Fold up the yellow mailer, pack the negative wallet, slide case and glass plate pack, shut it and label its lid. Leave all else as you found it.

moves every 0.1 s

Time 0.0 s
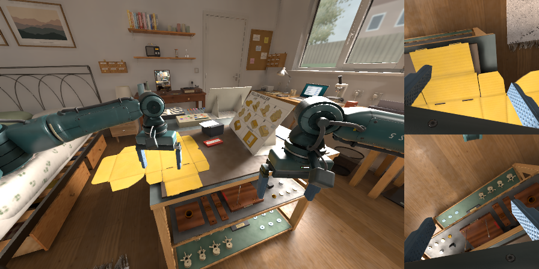C527 R551575309500600500400500504110e618531275 L464578340500600500400500505110e403534300 E503527

hold
E498509
E494531
E490553
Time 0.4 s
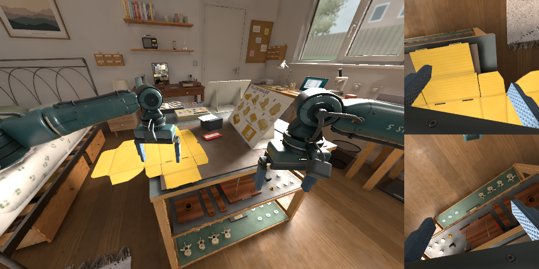C531 R550574310500600500400500503110e617529276 L463576340500600500400500503110e402533299 E502531

E489560
E492546
hold
hold
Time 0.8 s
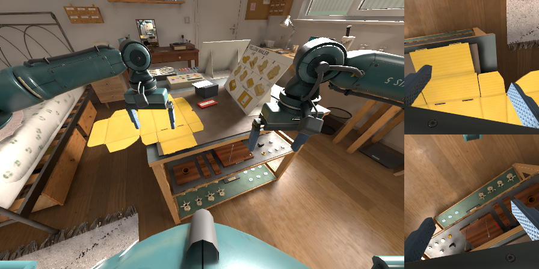C542 R547569313500600499400500500110e616525282 L459572341500600500400500500110e399528297 E500542

hold
hold
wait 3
B500502500
B501506500
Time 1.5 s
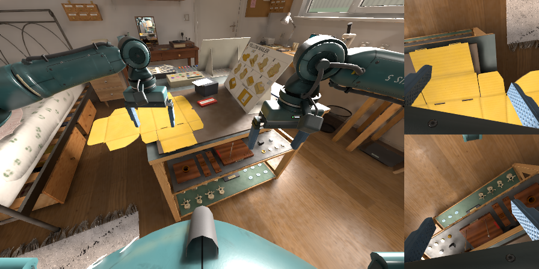C542 R547569313500600499400500500110e616525282 L459572341500600500400500500110e399528297 E500542

B502512500
B503518499
B503523499
B503526499
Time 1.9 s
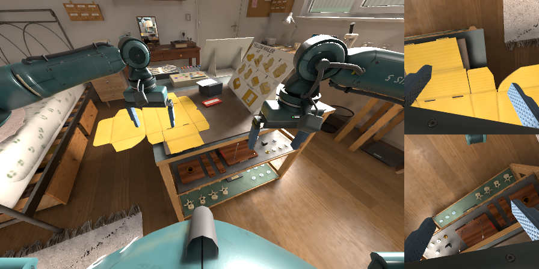C542 R547569313500600499400500500110e617525282 L459572341500600500400500500110e401528297 E500542

B504529499
B505532499
B505535499
B505536499
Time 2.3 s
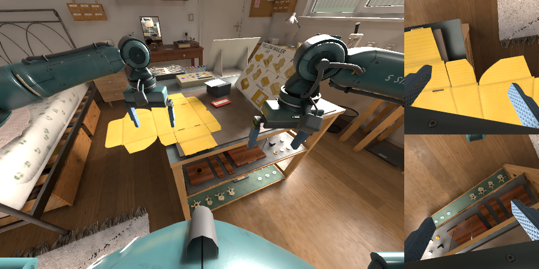C542 R547569313500600499400500500110e618525282 L459572341500600500400500500110e401528297 E500542

B505536498
B505535498
B504534499
B504532499
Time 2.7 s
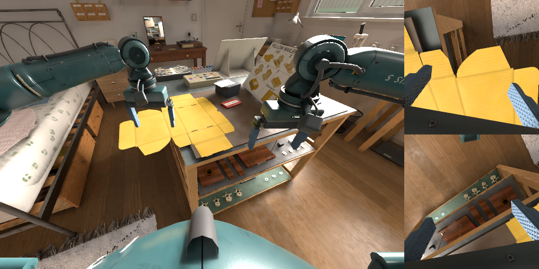C542 R547569313500600499400500500110e617525282 L459572341500600500400500500110e401528297 E500542

B504529499
B504525499
B503521500
B502516500
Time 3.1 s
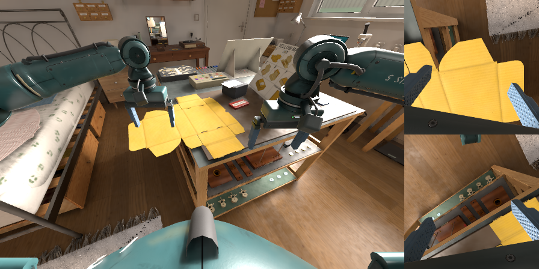C542 R547569313500600499400500500110e617525282 L459572341500600500400500500110e400528297 E500542

B501511499
B501506499
hold
B501502499
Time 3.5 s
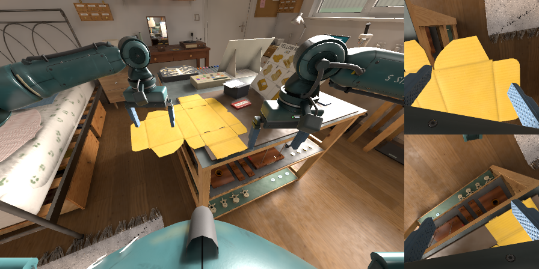C542 R547569313500600499400500500110e616525282 L459572341500600500400500500110e399528297 E500542

B501504496
B502506494
B503508492
B503511490
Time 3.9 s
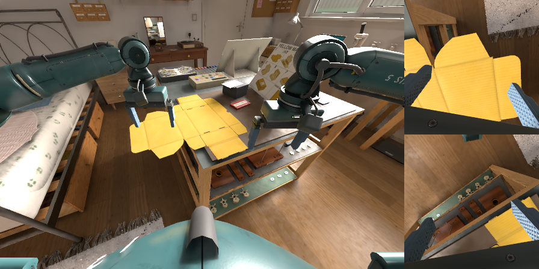C542 R547569313500600499400500500110e616525282 L459572341500600500400500500110e399528297 E500542

B504513488
B505514486
B505516484
B506518482
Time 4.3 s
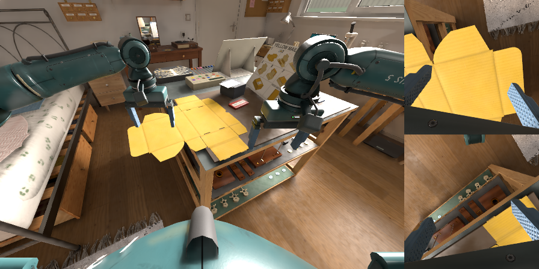C542 R547569313500600499400500500110e616525282 L459572341500600500400500500110e400528296 E500542

B507520480
B507522478
B508523477
B509525475
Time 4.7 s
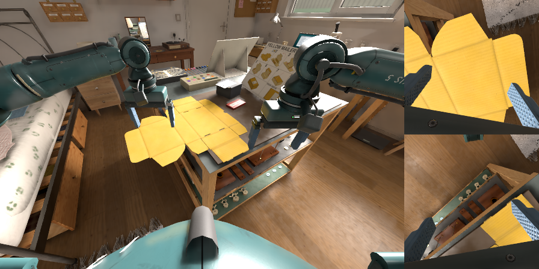C542 R547569313500600500400500500110e616525283 L459572341500600500400500500110e400528296 E500542

B509526474
B509528472
B510530470
B511531469
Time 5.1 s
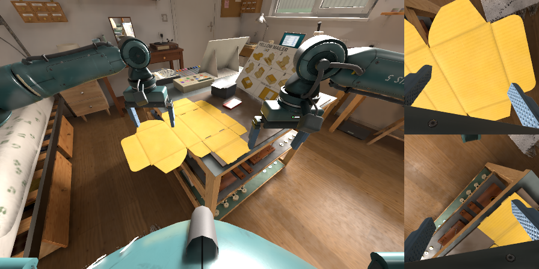C542 R547569313500600500400500500110e617525283 L459572341500600500400500500110e400528295 E500542

B511532468
B512533467
B512534466
B512535465
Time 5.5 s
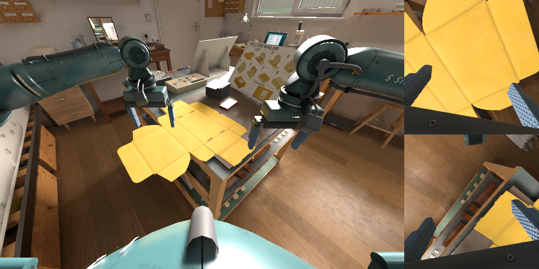C542 R547569313500600499400500500110e617525283 L459572341500600499400500500110e400528295 E500542

B513536464
B513537463
B513538462
B513539461
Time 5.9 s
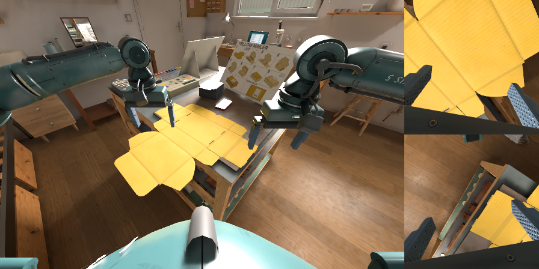C542 R547569313500600500400500500110e617525283 L459572341500600500400500500110e400528295 E500542

B514539461
B514539461
B514539461
B514540460
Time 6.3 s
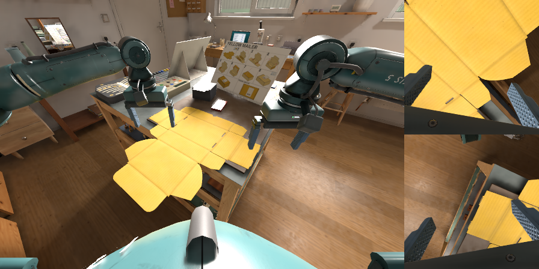C542 R547569313500600500400500500110e617525283 L459572341500600500400500500110e400528295 E500542

B514540461
B514540461
B514539460
B514539460
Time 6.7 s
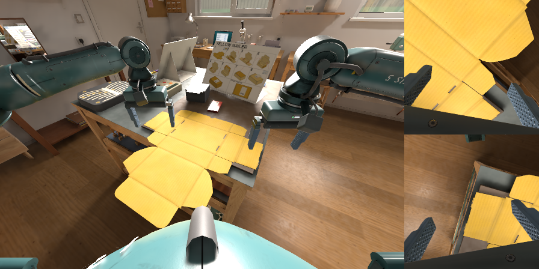C542 R547569313500600500400500500110e617525283 L459572341500600500400500500110e400528295 E500542

B514539461
B514539462
B514538462
B513537463
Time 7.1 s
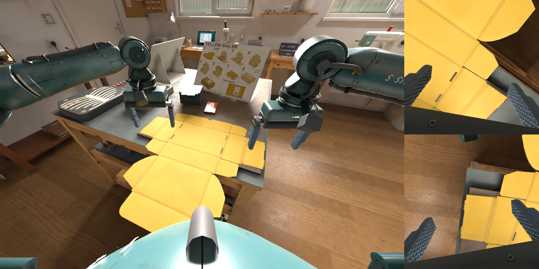C542 R547569313500600500400500500110e617525283 L459572341500600500400500500110e400528295 E500542

B513536463
B512535465
B512535465
B512534467
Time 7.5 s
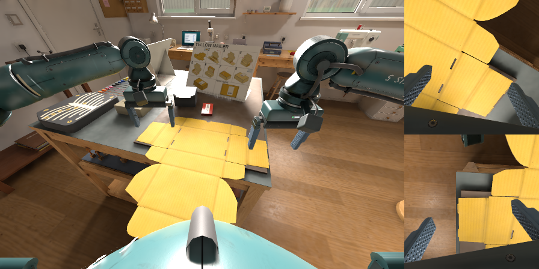C542 R547569313500600500400500500110e617525283 L459572341500600500400500500110e400528295 E500542

B512532468
B511531469
B510530470
B509529471
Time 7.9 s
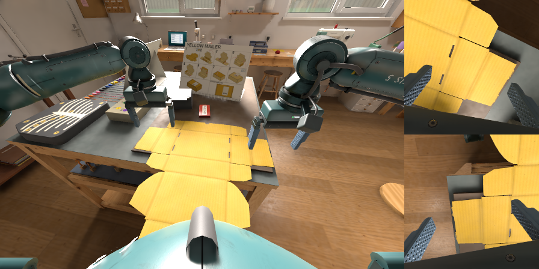C542 R547569313500600500400500500110e617525283 L459572341500600500400500500110e400528296 E500542

B509527473
B509525475
B508523476
B508522478
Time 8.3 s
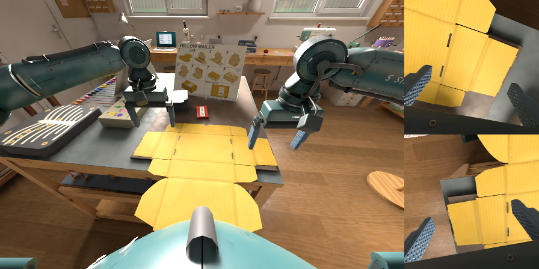C542 R547569313500600499400500500110e616525283 L459572341500600499400500500110e400528296 E500542

B507520480
B506519482
B505517483
B505515485
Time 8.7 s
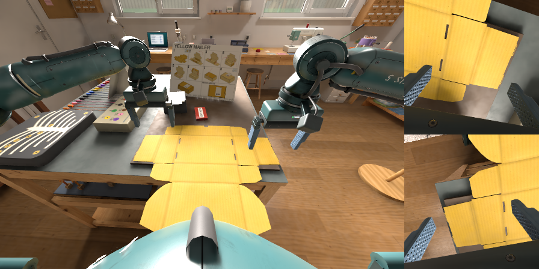C542 R547569313500600500400500500110e616525283 L459572341500600500400500500110e400528296 E500542

B504513487
B503510490
B503508492
B503507494
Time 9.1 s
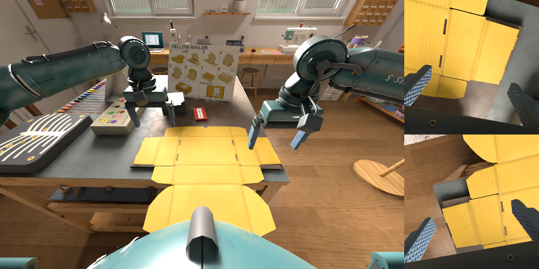C542 R547569313500600499400500500110e616525282 L459572341500600500400500500110e400528297 E500542

B502505495
hold
hold
hold
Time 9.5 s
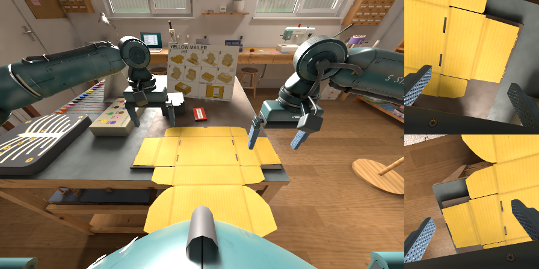C542 R547569313500600499400500500110e616525282 L459572341500600500400500500110e399528297 E500542

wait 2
L500500501
L501502504502501500500
L502504508504502499500
L503505511507503499500
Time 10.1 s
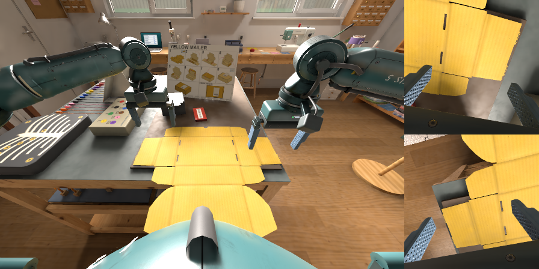C542 R547569313500600499400500500110e616525282 L459573342500600503400500502110e399529297 E500542

L503506516509504499500
L504508520511505499500
L505508524514507498500
L507507527516509498500
